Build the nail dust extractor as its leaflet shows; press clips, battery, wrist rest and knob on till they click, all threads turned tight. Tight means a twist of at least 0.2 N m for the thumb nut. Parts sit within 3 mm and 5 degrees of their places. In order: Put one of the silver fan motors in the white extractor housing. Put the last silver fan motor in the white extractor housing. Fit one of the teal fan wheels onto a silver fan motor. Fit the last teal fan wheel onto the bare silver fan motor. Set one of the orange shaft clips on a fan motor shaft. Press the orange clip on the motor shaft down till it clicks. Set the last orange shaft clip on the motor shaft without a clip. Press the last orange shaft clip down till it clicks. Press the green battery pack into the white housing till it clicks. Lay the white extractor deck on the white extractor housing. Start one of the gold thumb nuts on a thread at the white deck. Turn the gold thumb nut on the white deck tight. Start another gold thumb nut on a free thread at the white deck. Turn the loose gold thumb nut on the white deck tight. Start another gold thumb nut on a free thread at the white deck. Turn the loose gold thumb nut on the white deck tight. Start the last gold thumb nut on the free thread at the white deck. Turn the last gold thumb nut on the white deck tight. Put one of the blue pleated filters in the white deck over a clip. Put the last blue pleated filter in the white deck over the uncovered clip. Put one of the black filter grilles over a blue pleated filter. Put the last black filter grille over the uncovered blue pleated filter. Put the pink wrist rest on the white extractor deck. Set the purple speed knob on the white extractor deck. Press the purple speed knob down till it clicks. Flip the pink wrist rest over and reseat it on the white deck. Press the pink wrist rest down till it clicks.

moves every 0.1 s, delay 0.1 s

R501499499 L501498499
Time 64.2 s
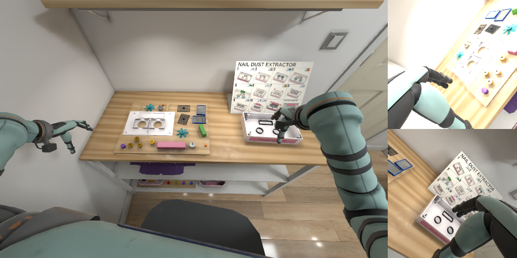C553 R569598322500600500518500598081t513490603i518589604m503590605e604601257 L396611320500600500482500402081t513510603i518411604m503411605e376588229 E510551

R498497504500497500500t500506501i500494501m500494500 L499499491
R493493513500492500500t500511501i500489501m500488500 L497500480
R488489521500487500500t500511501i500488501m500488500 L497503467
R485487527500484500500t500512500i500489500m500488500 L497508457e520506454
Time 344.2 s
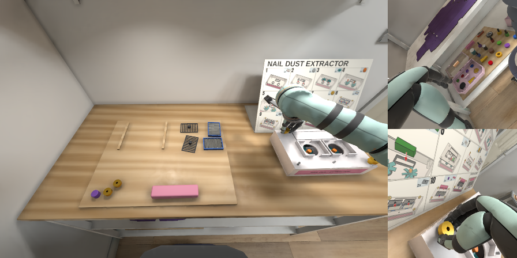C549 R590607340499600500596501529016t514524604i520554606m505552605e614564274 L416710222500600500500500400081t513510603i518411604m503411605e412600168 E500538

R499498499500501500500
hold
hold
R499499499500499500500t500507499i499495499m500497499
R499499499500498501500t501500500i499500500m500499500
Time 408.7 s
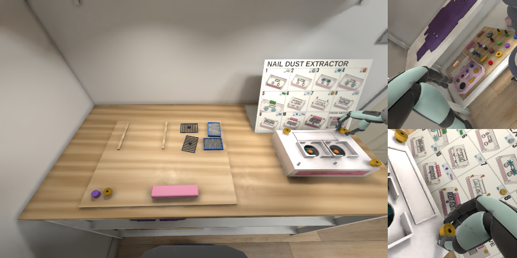C549 R645607340499600500458500591018t513523604i520553605m505554605e628555254 L416710222500600500500500400081t513510603i518411604m503411605e412600168 E500538

R500498498499547499500t500510498i499495499
R499498498500548500500t500511497i499494498m500493498
R499498498501548500500t500512497i499492498m500491497
R499498499501549500500
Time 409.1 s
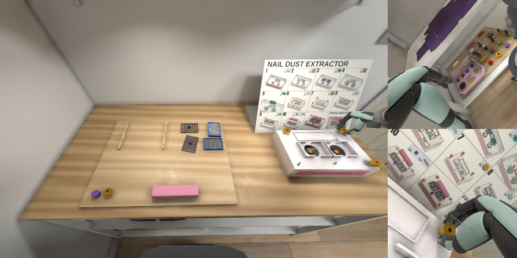C549 R645607340500600498519502598017t513524604i520553605m505555606e630545248 L416710222500600500500500400081t513510603i518411604m503411605e412600168 E500538

R499498499501551499500
R500498499500552499500e491506526
R500498499500553499500
R499498498499554499500
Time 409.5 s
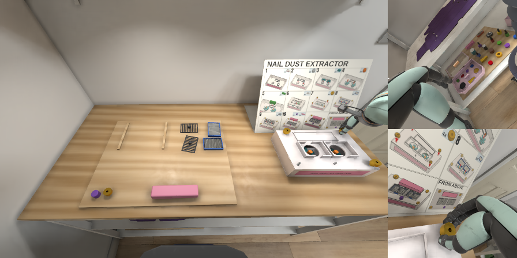C549 R645607340499600499581501558017t512524604i521552606m506554606e628545253 L416710222500600500500500400081t513510603i518411604m503411605e412600168 E500538

R499498498499553499500
R499498499499553499500
R499498498499550499500
R498498498499541499500t501513496i498494498m499492497
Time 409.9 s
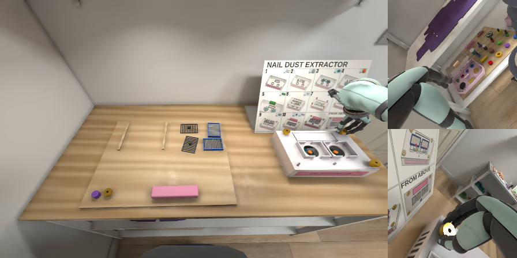C549 R645608340499600500598501482017t513524604i521552605m506554606e619551270 L416710222500600500500500400081t513510603i518411604m503411605e412601169 E500538

R498498499499535499500
R499498499499530499500
R498498498500518499500
R497498498500507499500
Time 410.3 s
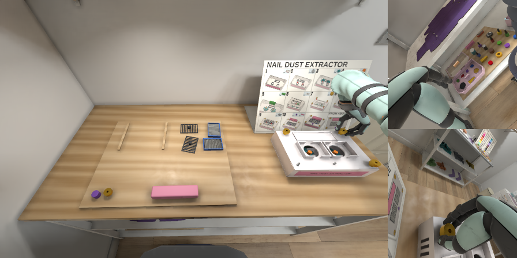C549 R646608340499600500574500433017t512523604i520551605m506553606e603555286 L416710222500600500500500400081t513510603i518411604m503411605e412601169 E500538

hold
hold
R498498499500499500500t501510497i499495498m500494498
R498498499500498500500t500503499i500498499m500498499
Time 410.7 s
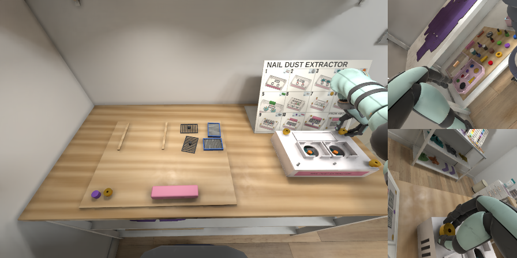C549 R645608340500600500570500429017t513523604i520552605m506553606e600555288 L416710222500600500500500400081t513510603i518411604m503411605e412601169 E500538

R498498499500496500500t500499500i500501500m500501500
R499498499500493500500t500499500i500501500m500501500
R499498499500480501500t500498500i500502500m500502500
R499498498500466501500t500497500i500502500m500502500
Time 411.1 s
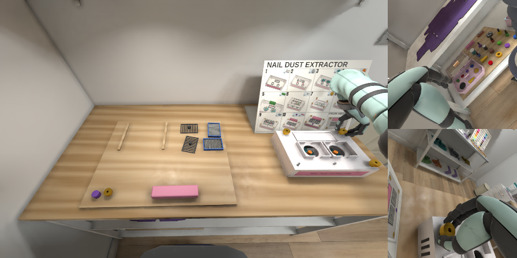C549 R645608340500600499574500433020t514522604i521554606m506555606e604555286 L416710222500600500500500400081t513510603i518411604m503411605e412601169 E500538

R499498498500458501500t499494500i500507500m500506500e537487461
R499498498501453500500t499494500i499508500m500506500
R499498499501450501500t499497500i499506500
R499497499500448501500t500499500m500502499
